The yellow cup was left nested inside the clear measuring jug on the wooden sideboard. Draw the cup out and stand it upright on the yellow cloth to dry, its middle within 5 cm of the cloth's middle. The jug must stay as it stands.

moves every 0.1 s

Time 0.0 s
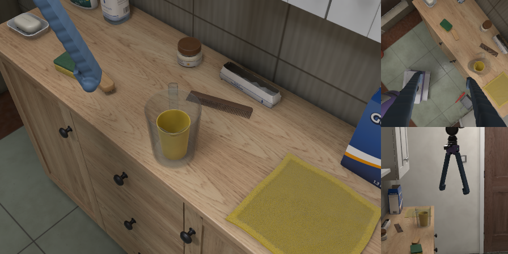C548 R436615376500600500600500505190e362460314

R500499499500500500460
R506501502500500499460
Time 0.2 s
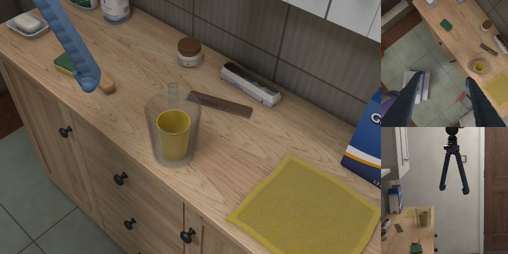C548 R436615376501600500600499505177e362460314

R516503506500500497460
R527506510500500496460
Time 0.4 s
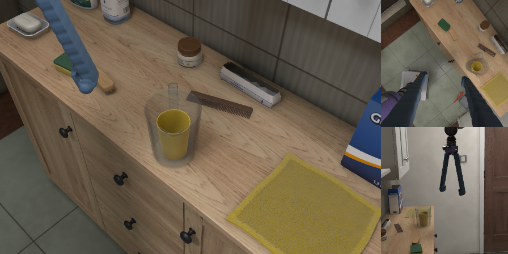C548 R440616378503600500600497505143e363461315

R536508512501500494460
R542510514501500493460
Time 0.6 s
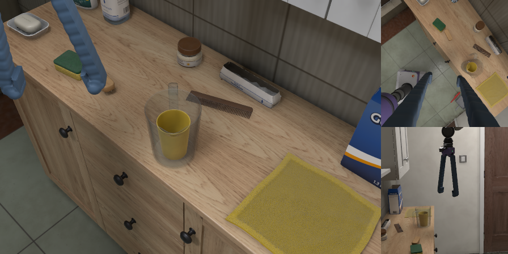C548 R448619381507600500600493505104e367463318

R545511516501500491460
R546513517501500491460
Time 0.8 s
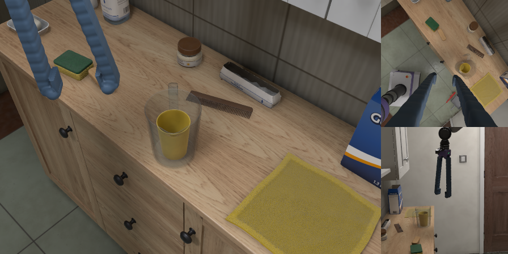C548 R459621385512599500599488505062e371467321

R546514517501500491460
R546514516501500490460
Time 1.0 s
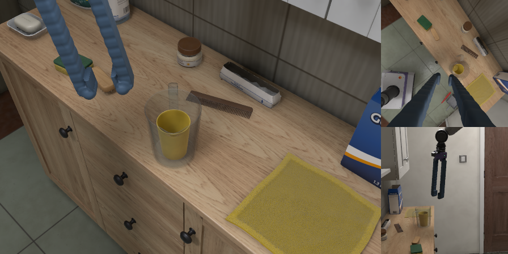C548 R469625388517598500598483504023e375470325

R545516516501500490476
R544517516501500490500
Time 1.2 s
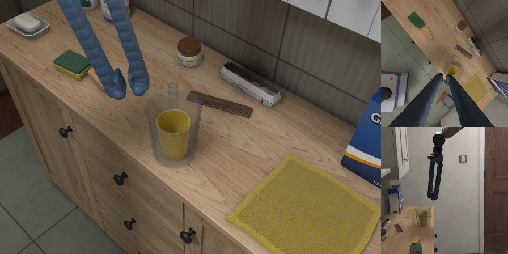C548 R478628392523597500597477504012e379474329

R545519516502500490500
R541519515502499491500
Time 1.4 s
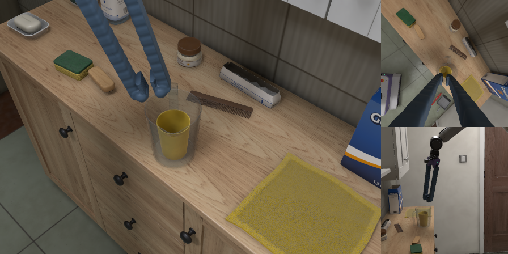C548 R488633395529596501596471504012e384479332

R534517512501499492500
R526514509501500493500
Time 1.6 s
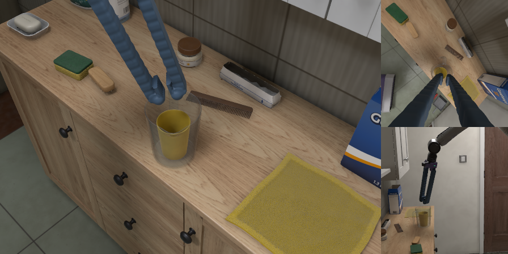C548 R495637397533594501594467505012e387483335

R519511507501500494500
R511506504501500496500
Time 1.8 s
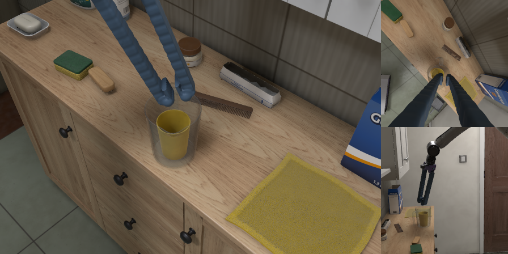C548 R498640399536593501593464504012e389485337

R505502501
hold
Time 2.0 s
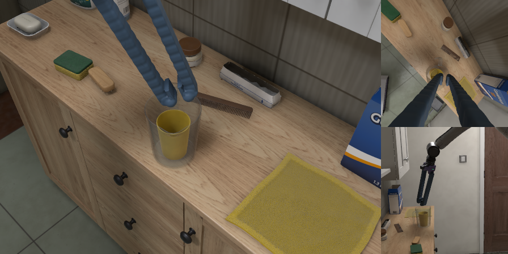C548 R499640399537593502593463504012e389486337

hold
hold
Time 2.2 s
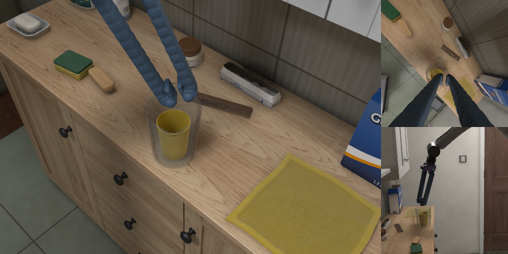C548 R499640399537593502593463504012e389486337

hold
hold
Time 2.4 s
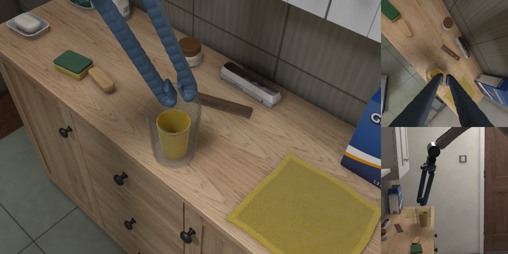C548 R499640399537593502593463504012e389486337

R500497499
hold
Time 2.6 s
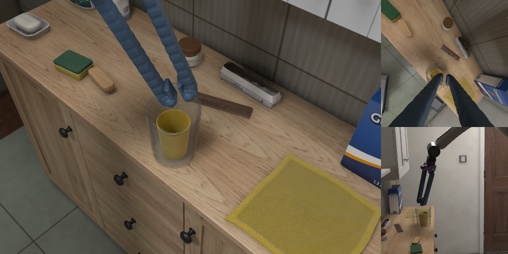C548 R499640399537593502593463504012e389485337

hold
R500498499
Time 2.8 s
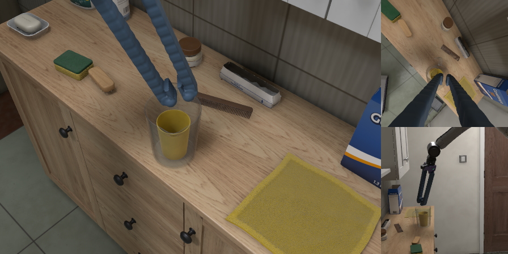C548 R499640399537593502593463504012e389485337

hold
R500500499
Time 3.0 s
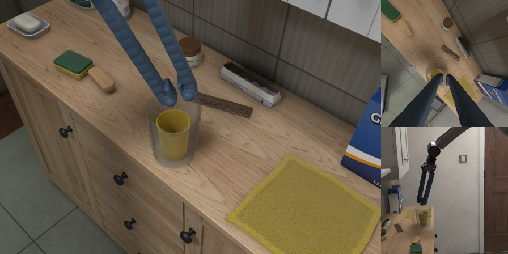C548 R499639399537593502593463504012e389485337

R499509499
R499518498
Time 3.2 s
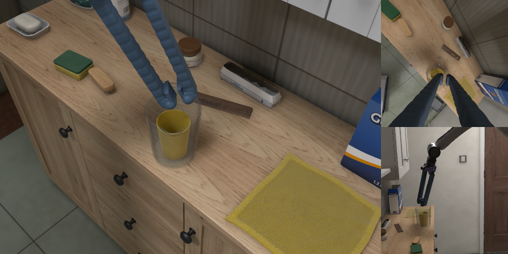C548 R499642399537593502593463504012e389486337

R499526499
R500530499
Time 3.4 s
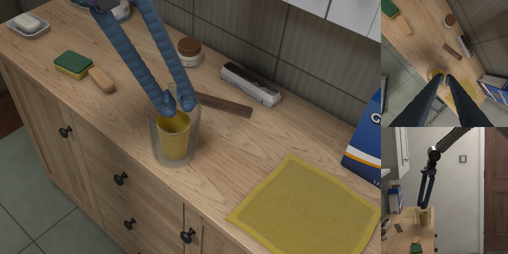C548 R498649398537593502593463504012e391488339

R500528499
R499522499500500500504
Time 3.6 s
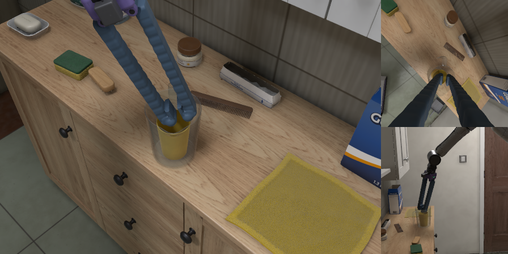C548 R499655398537593502593463504012e393491341

R498512499500500502500
R497506499500500505514
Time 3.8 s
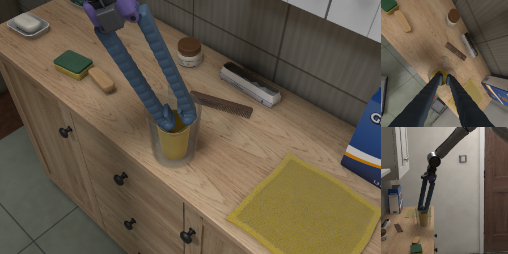C548 R498657398535594501594465504021e394493341

R497502498500500507500
R496501499500500509509
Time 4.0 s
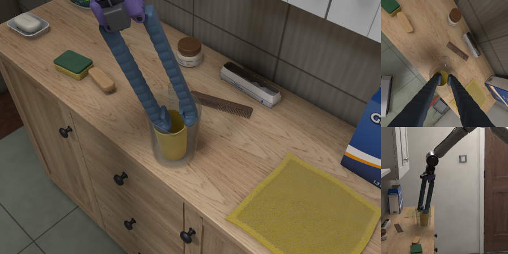C548 R497658398530595501595470504032e396494341

R497501500500500510500
R498502500500500510500
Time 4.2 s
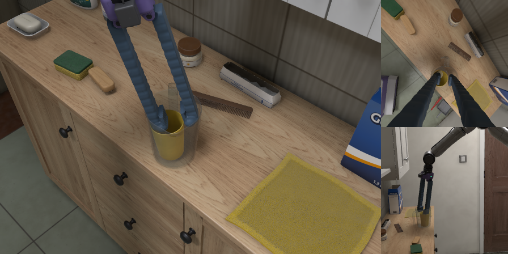C548 R497658398524597501597476504035e399497341

R499505500500500509500
R500506500500500508500
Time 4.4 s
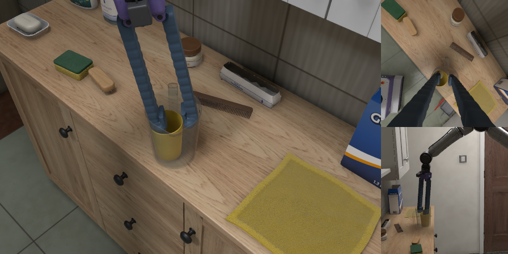C548 R496659398516599500599484504035e403501341

R500507499500500507500
R501508499500500507500
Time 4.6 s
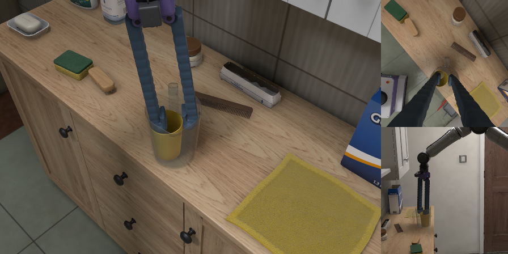C548 R496660398511599500599489504034e406505342

R501509499500500506500
R502510500500500504495
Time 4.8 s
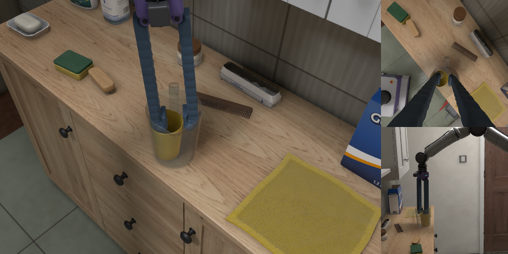C548 R497660399507600500600493504034e409508342

R503511499500500503500
R504511499500500502490
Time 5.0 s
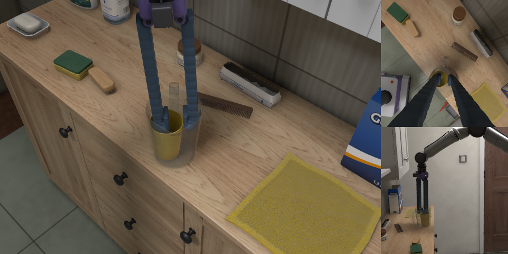C548 R498661399506600500600494504025e411510342

R504509499
R503507499500500502491
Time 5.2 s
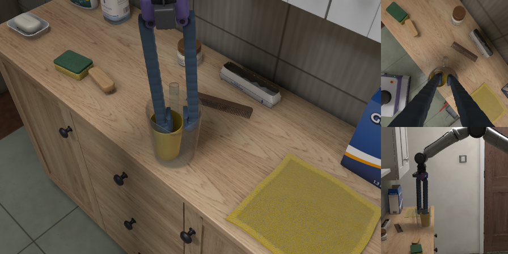C548 R498661399506600500600494504018e411511342

R504506499
R503505499500500502486
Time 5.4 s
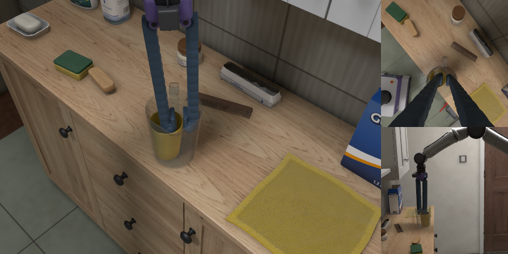C548 R499662399506600500600494504009e412512342

R502504499500500501500
hold
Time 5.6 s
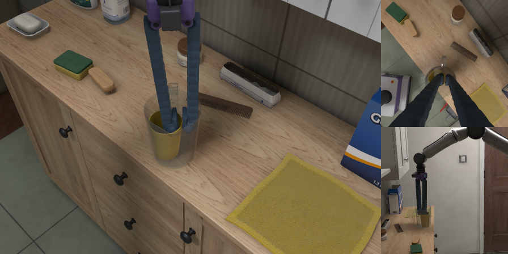C548 R499662399505600500600495504007e413513342

hold
R500502499
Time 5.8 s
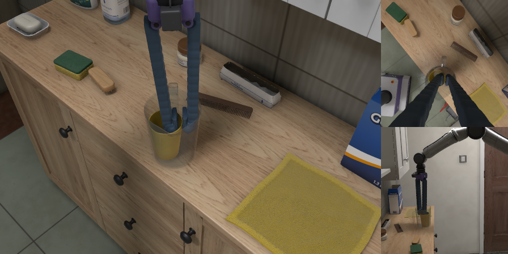C548 R499662399505600500600495504007e413513342

R500499499
R500493499
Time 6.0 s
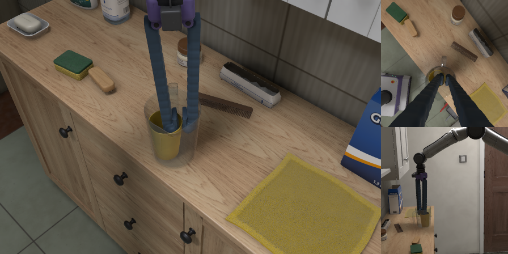C548 R499662399505600500600495504007e413513342

R500483499
R500473499
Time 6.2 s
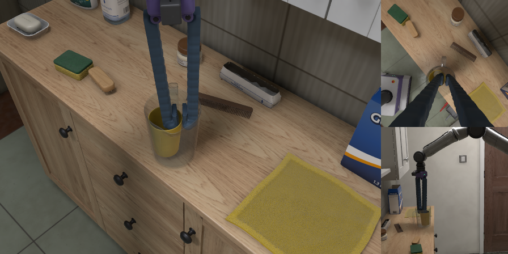C548 R499658399505600501600495504007e412511341

R500463499
R500456499
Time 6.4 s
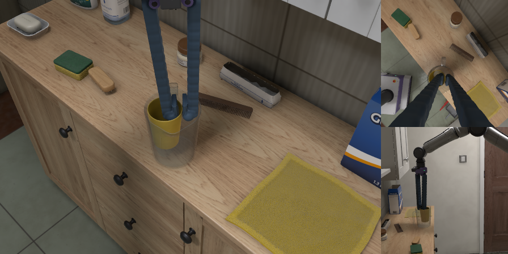C548 R499649399505600501600495504007e410508340

R500449499
R500450499
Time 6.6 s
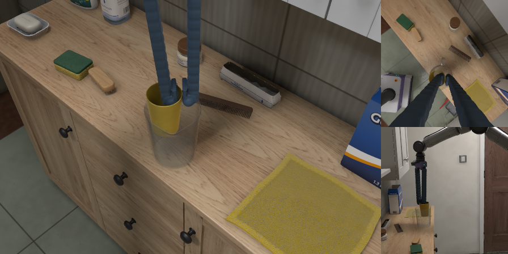C548 R499638398505600501600495504007e408504339

R500453500
R500459500
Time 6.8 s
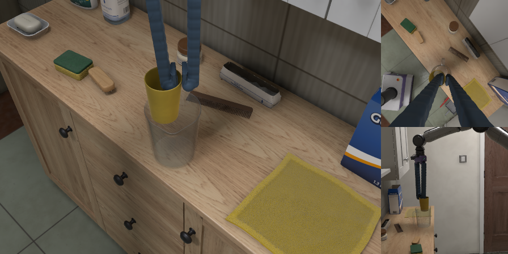C548 R499629399505600501600495504007e407502338

R500468500
R500478499
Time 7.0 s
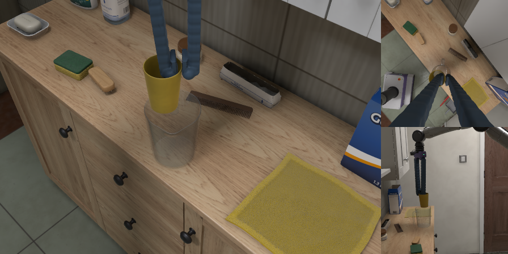C548 R499623398505600500600495504007e406501337

R500490499
hold
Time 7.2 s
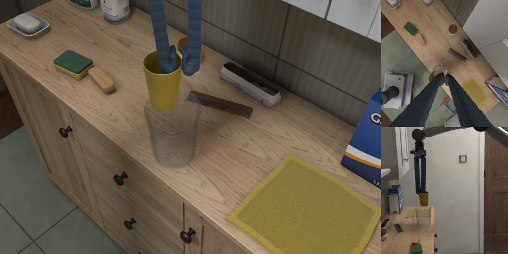C548 R499621398505600500600495504007e406500337

hold
hold
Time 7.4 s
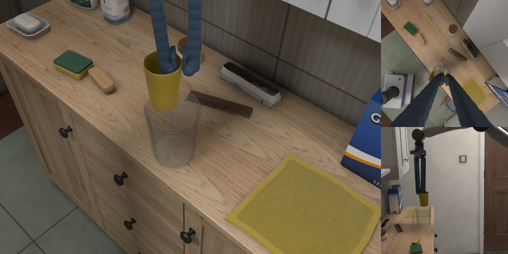C548 R499621398505600500600495504007e406501337

R507499493500500499500
R515499487501500498500
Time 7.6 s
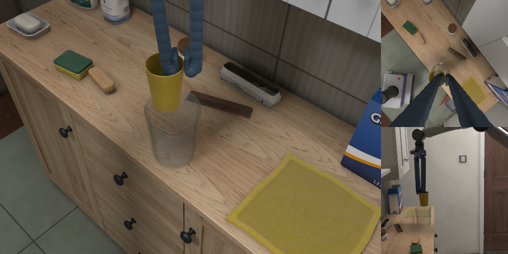C548 R501622397506600500600494504007e406501337

R524498480502500497500
R530498474502500496500
